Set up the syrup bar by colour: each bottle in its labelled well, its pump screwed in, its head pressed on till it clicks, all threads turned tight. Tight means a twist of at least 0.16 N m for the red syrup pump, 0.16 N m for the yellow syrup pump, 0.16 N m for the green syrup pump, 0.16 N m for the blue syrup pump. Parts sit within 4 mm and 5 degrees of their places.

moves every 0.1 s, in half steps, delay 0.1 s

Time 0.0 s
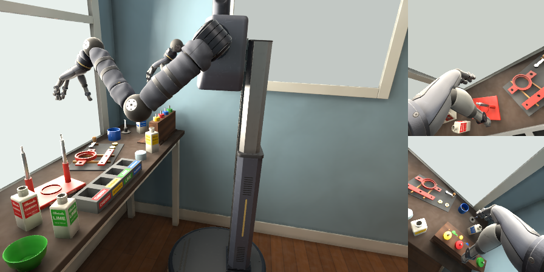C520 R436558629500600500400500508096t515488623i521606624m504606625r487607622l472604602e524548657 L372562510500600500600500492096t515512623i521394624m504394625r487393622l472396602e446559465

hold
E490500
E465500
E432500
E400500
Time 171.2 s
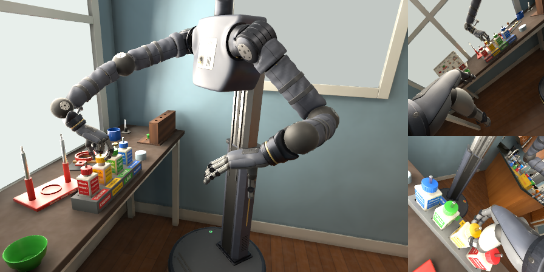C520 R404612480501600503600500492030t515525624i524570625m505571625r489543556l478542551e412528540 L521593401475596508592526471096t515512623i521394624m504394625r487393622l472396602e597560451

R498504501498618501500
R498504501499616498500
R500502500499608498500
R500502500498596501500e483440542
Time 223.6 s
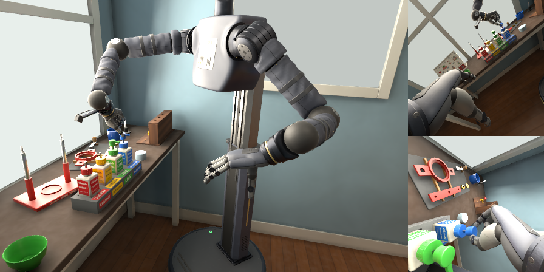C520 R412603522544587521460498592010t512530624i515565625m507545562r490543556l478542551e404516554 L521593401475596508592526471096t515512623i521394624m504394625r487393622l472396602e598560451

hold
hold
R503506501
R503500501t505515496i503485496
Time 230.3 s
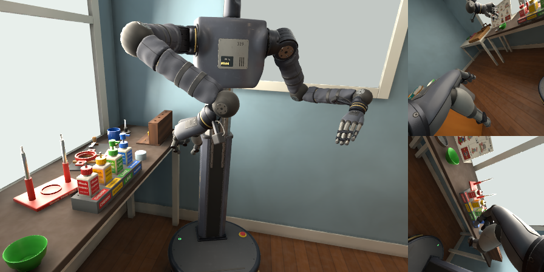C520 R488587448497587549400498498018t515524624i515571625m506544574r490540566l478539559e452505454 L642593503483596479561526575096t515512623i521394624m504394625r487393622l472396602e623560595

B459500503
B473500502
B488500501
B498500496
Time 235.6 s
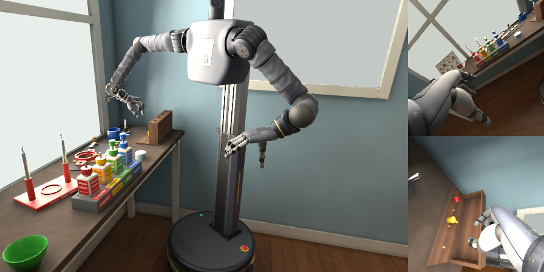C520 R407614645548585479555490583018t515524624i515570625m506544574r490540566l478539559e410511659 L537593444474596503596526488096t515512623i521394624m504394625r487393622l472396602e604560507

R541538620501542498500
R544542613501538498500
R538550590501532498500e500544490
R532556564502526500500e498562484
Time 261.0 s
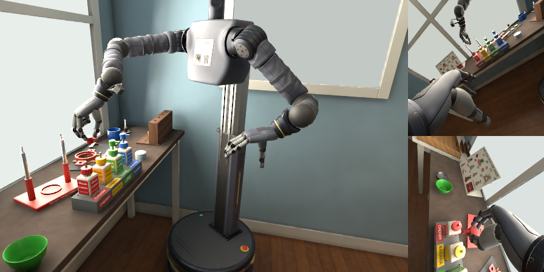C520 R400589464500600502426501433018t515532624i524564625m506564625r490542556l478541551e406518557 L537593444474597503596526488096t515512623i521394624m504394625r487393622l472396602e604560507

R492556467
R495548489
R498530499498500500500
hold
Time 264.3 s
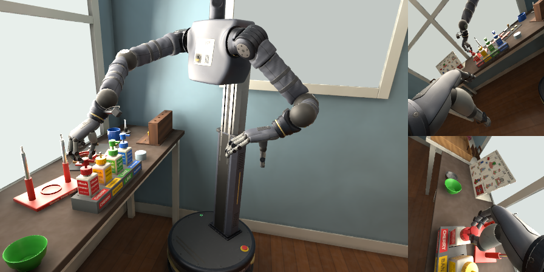C520 R400604459499600500431500428018t514531624i523563625m506564624r490543556l478542551e413527552 L537593444474596503596526488096t515512623i521394624m504394625r487393622l472396602e604560507

R500502500t500499500i501500500m500501500
R499498502t500498500i500502500m500502500
R501480506t500497500i500503500m500503500
R502462516500498500500t500496500i499504500m500504500
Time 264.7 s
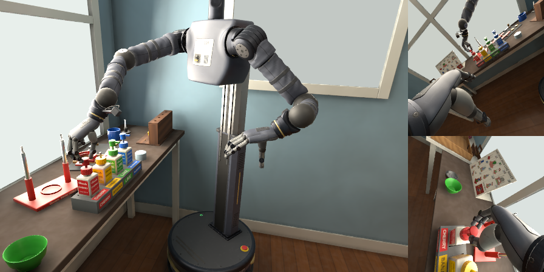C520 R400602459500600501430501428023t514528624i524566625m506566624r490543556l478542551e411525552 L537593444474596503596526488096t515512623i521394624m504394625r487393622l472396602e604560506

R511460553500488500500t500493500i500506500m500505500r500498503l501498502
R520472598500478500500m500504501r500498506l500499503
R524478624498472500500t501496500r500499505l501498506
R525480630498470499500m501502501r500499503l500499504
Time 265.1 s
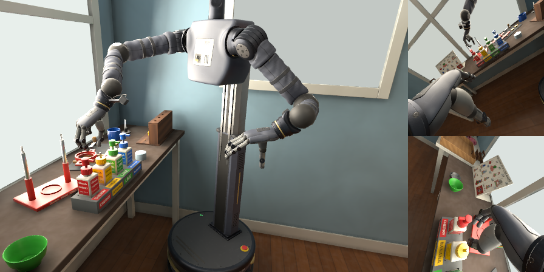C520 R403595476499600500441499419035t514522624i524571625m506571625r490541561l478540554e398519570 L537593444474596503596526488096t515512623i521394624m504394625r487393622l472396602e604560507

R527486627500470498500r500500502
R526492615502474500500r500500502l500500502
R519510580502482500500i500501501r500500502
R511524545501488498500r500500502
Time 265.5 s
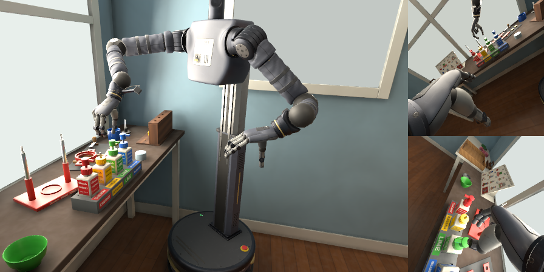C520 R408594500499600499456499410036t515521624i524572625m507572625r490541563l478539558e391516592 L537593444474596503596526488096t515512623i521394624m504394625r487393622l472396602e604560506

R505522519r500500502l501500501
Rr500500502
Rl500500501
hold
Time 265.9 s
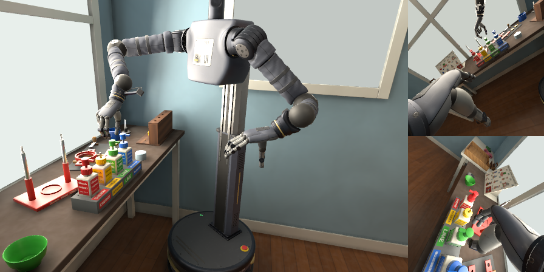C520 R409597502500600500459500409036t515521624i524573626m507572625r490541566l479539559e391517594 L537593444474596503596526488096t515512623i521394624m504394625r487393622l472396602e604560507

R502500500
R500510498
R500520498498498500500
R500524500
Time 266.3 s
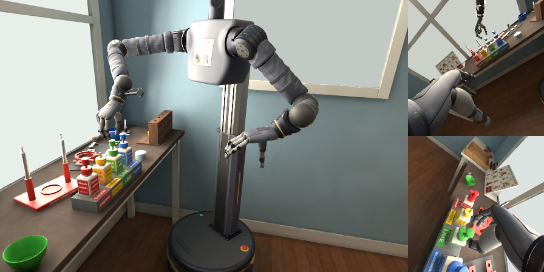C520 R409599502500600500459500409037t515521624i524573626m507572625r490541566l478539559e391518594 L537593444474596503596526488096t515512623i521394624m504394625r487393622l472396602e604560507

R500522500
R500514500
hold
hold
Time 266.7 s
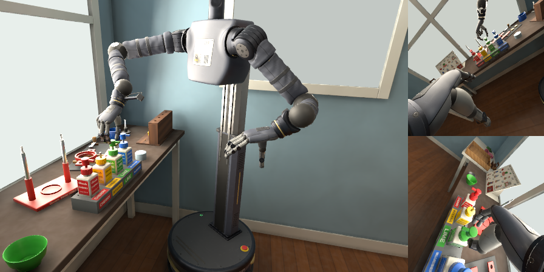C520 R409602502500600499459499409037t515521624i524573626m507572625r490541566l478539559e392520593 L537593444474596503596526488096t515512623i521394624m504394625r487393622l472396602e604560507

hold
Rt500507501i500490500m500492500
Rt500511501i500487500m500488500
Rt500511500i500491499m500488500
Rt500506500i499494500m500494500
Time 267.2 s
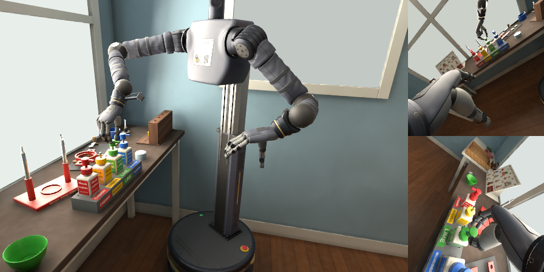C520 R409602502500600499459499409020t515528625i524562626m507563626r490541566l478539559e392520593 L537593444474596503596526488096t515512623i521394624m504394625r487393622l472396602e604560507

Rt501507498i499496499m499497498
Rt502519494i498490497m499492496r500500498l501500498
Rt503530488i498486494m499487493r500500497
Rt504531487i497485494m499486493l501500497
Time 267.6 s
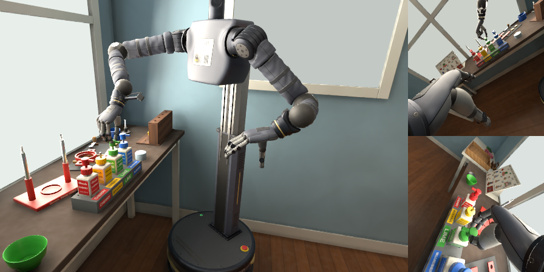C520 R409602502500600499459499409017t515530624i524561626m506563625r490541564l479539558e392520593 L537593444474596503596526488096t515512623i521394624m504394625r487393622l472396602e604560507

R500504500t504531487i497483494m499484493r500500497
R500508500r500500497l500500498
R498514500l500500498
R498520500502502500500r500500497l500501498
R499522502
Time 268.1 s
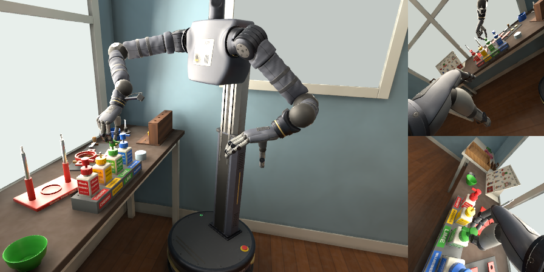C520 R409602502499600499459498409016t515531624i524560626m505563625r490541561l479540555e392521593 L537593444474596503596526488096t515512623i521394624m504394625r487393622l472396602e604560507

Rr500501497l500501498
hold
hold
R495526505t504533486i497482493m500484493r499501498l500501498
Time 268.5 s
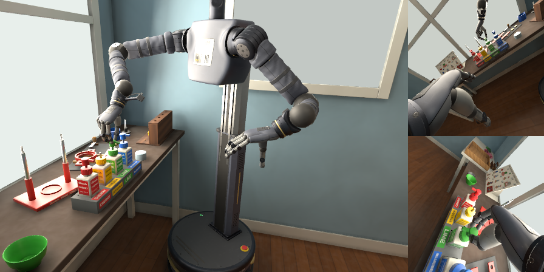C520 R409602501499600499459499409016t515530624i524560626m505562625r490541558l479541553e392521593 L537593444474596503596526488096t515512623i521394624m504394625r487393622l472396602e604560507

R495532505
R495536505
R495532503
R495532505
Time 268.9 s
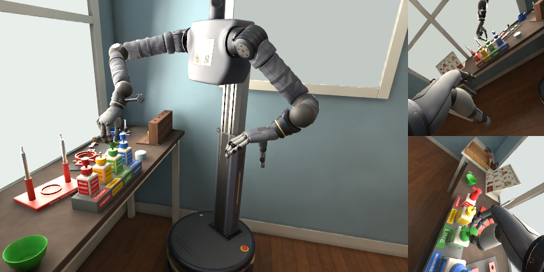C520 R409603501499600498459498409016t514530624i526559625m506562625r490542556l478542551e392522593 L537593444474596503596527488096t515512623i521394624m504394625r487393622l472396602e604560507

Rt504532487i495484494r500501500
hold
hold
R497514505t503525491i497488495m500488495
R501500504t501509498i499496499m500496499
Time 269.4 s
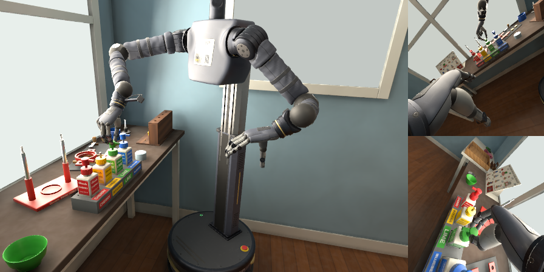C520 R409603501499600499459498409016t514530624i525560626m506562625r490543556l478542551e392521593 L537593444474596503596527488096t515512623i521394624m504394625r487393622l472396602e604560507

R500500500502500500500t500499500i500501500m500501500
R500498500t500498500i500502500m500502500
R501482504t500497500i500503500m500503500
R502464508500498500500t500496500i500504500m500504500
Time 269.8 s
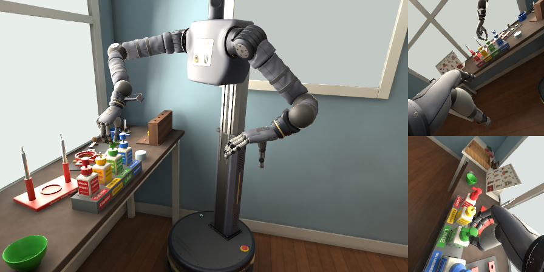C520 R409603502500600500459500409021t514528624i525562626m506565625r490543556l478542551e392520593 L536593444474597503596526488096t515512623i521394624m504394625r487393622l472396602e604560507

R506452532498492499500t501493500i500511500m500508500r500498503l500498504
R511448561497486497500i499509500m500506500r500497504l500499503
R514448583497482495500r500498506l501498506
R516456585497480495500t500499500l501499504
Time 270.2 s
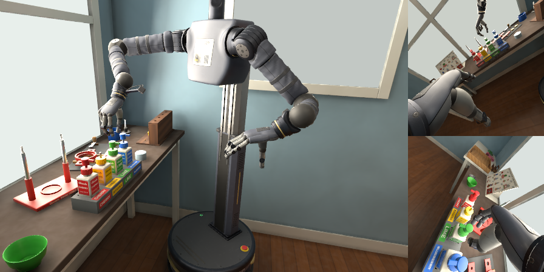C520 R410592510501600498465499406035t515521624i525572626m506572625r490540559l478540554e390513607 L537593444474596503596526488096t515512623i521394624m504394625r487393622l472396602e604560507

R514492567499484496500l500500503
R510528541500490498500r500500502l500500502
R504544517r500500502
R499540504501498498500r500500502
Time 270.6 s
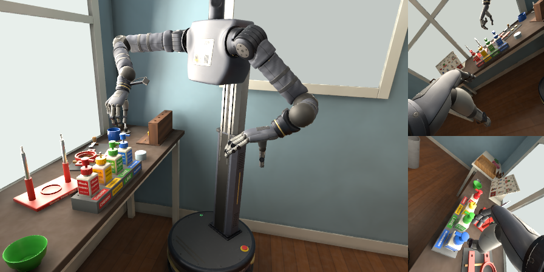C520 R413592523503600497475498403036t515521624i524572626m506572625r490540563l478540558e391513618 L537593444474596503596526488096t515512623i521394624m504394625r487393622l472396602e604560507

R500522500r500500502l501500501
R502508501500500500500
R500500502
hold
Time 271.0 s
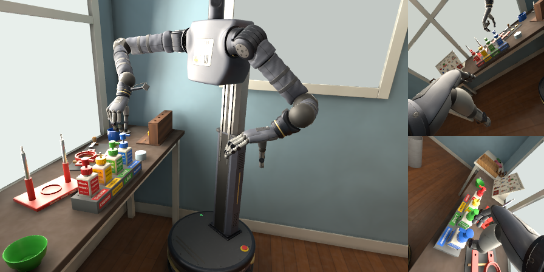C520 R413596523504600497476498403036t515521624i524572626m506572625r490540565l479539559e391515617 L537593444474596503596526488096t515512623i521394624m504394625r487393622l472396602e604560507

hold
R498510499
R498522499
R500526500
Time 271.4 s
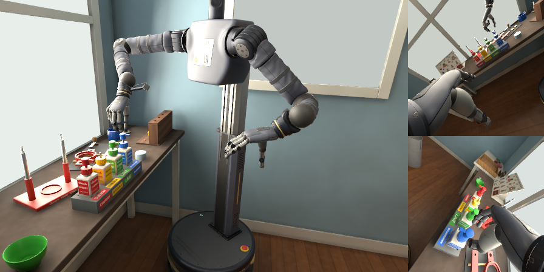C520 R413598523504600497475498403036t515521624i524572626m506572625r490540566l479539559e391516617 L537593444474596503596526488096t515512623i521394624m504394625r487393622l472396602e604560507

R500524502
hold
R500504500
R500500500
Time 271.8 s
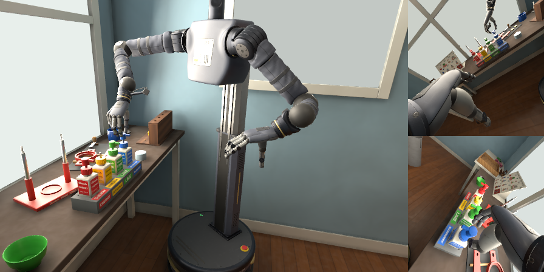C520 R413602523504600497475498403036t515521624i524572626m506572625r490540566l479539559e391518616 L537593444474596503596526488096t515512623i521394624m504394625r487393622l472396602e604560507

hold
Rt500505500i500494500m501495500
Rt500512500i500487500m501488500
R500500500t500512500m500488500
Rt500505500m500494500
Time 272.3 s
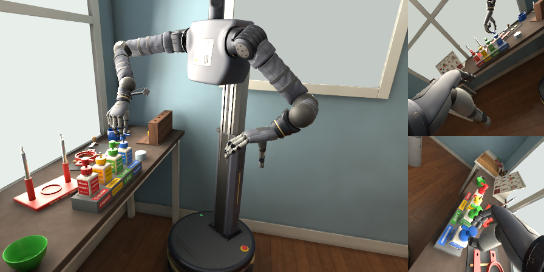C520 R413602523504600497475498403020t515528625i524563626m507563626r490540566l479539559e391518616 L537593444474596503596526488096t515512623i521394624m504394625r487393622l472396602e604560507

Rt501505498i499496498m499498498
Rt502518494i498491497m499493496r500500498l500500498
Rt503529489i497487495m499488494r500500497
Ri497486495l501500497
Rt502520493i498489496m500491496r500500497
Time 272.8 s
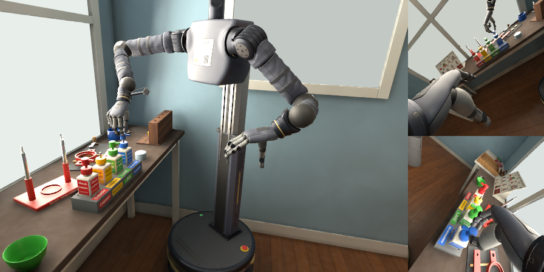C520 R413602523504600497475498403017t515530624i524562626m506562625r490540563l479539557e391518616 L537593444474596503596526488096t515512623i521394624m504394625r487393622l472396602e604560507

R500506500502500501500m500490496r500500497l501501498
R500512500503500503500i498488496l500500498
R500516500503500505500t502521493r500500497l500500498
R500520502503500505500t503525491i498487495m500489495l500500498
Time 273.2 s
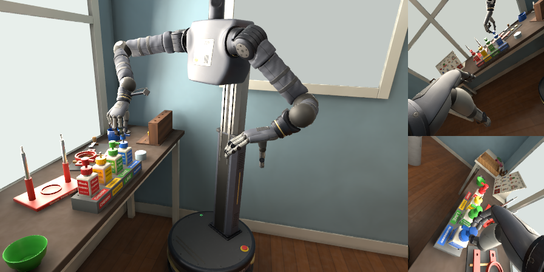C520 R413602523502600498475499403017t515530624i524562625m506562625r490540560l479540555e391518615 L537593444474596503596526488096t515512623i521394624m504394625r487393622l472396602e604560507

R500520502t503528489i498485494m500488494r500501497l500501498
R499520502t504529488m500487494l500501498
Rl500501498
Rr500501499
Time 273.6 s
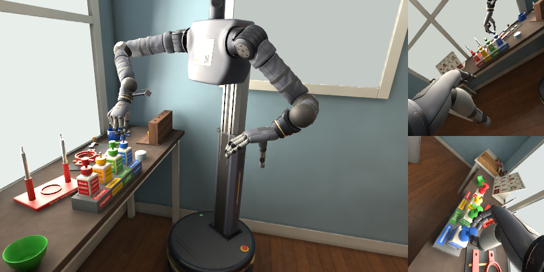C520 R413602523500600499476499403017t514530624i525561625m507562624r490541557l478541552e391519615 L537593444474596503596526488096t515512623i521394624m504394625r487393622l472396602e604560507

Rt504530488i496485495m499486494l500501499
R497524505t504531487i496484494r500501499
R497530505r499501499
R497534505m499485493r499501499
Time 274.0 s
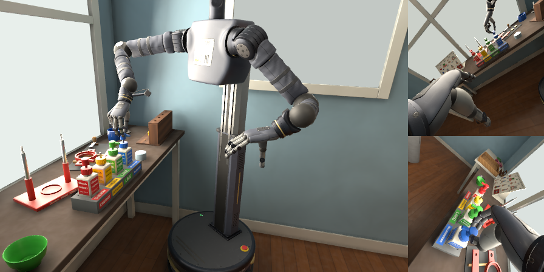C520 R413602523500600498476498403017t514530623i524561625m506562625r490542556l478542551e391519615 L537593444474596503596526488096t515512623i521394624m504394625r487393622l472396602e604560507

R497536505504502499500
R495536505
hold
hold
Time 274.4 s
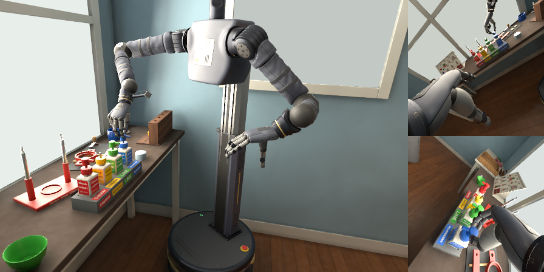C520 R413604523500600499475499403017t513530623i524561625m506562624r490542556l478542551e392520614 L537593444474596503596526488096t515512623i521394624m504394625r487393622l472396602e604560507

R497512505t504524492i498488496m500489496r500501500
R499500502t501508498i499496499m500496499r500501500e497490497
R498498500502500500500t500499500i500501500m500501500r500499500
R500496502t500498500i500502500m500502500r500499500
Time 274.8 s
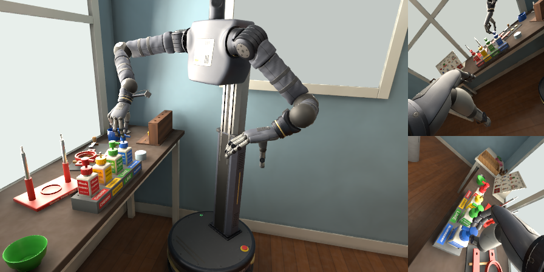C520 R413603523500600500475500403018t513529624i524561625m506562625r490543556l478542551e391519614 L537593444474596503596526488096t515512623i521394624m504394625r487393622l472396602e604560507

R502478501t500497500i500503500m500503500
R502456501t500496500i500504500m500504500
R500446500t501495500i500507500m500506500r500500503l501498502
R500452498r500499504l500499503
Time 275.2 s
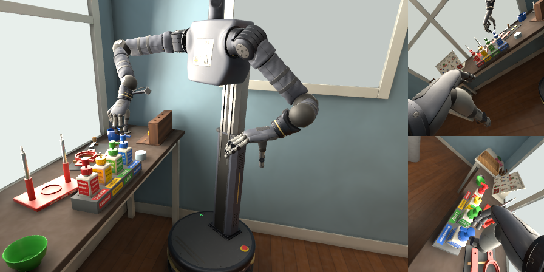C520 R413596523500600500475500403028t513524624i524567625m506567625r490542557l478541551e391514615 L537593444474596503596526488096t515512623i521394624m504394625r487393622l472396602e604560506

R500472498i499504500m500504500r500499507l501498506
Rt501499501i499502500
R500500502r500499504l500500502
Rr500500502l500500502
